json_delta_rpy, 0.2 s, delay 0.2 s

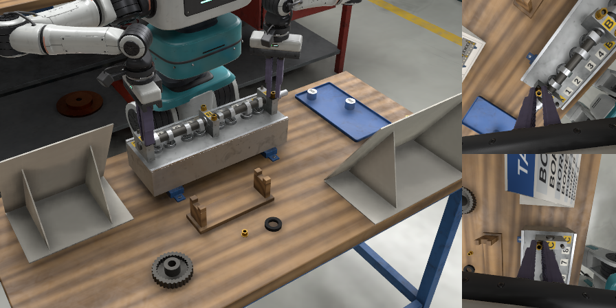R 339 -362 169, 0 0 -100, -98 19 0, 12. L 380 16 169, 0 0 -100, -77 -63 0, 12. Base. Camera 1321 -900 995, -61 49 -62, 63 78 0

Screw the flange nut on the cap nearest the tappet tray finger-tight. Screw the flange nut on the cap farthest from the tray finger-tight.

{"right": {"position": {"x": 0.2, "y": 0.1, "z": 0.8}, "rotation": {"roll": 0.0, "pitch": 0.0, "yaw": -1.8}, "grip": 0.18}, "left": {"position": {"x": 0.0, "y": 0.1, "z": -0.3}, "rotation": {"roll": 0.2, "pitch": 0.1, "yaw": -1.5}, "grip": 0.18}}
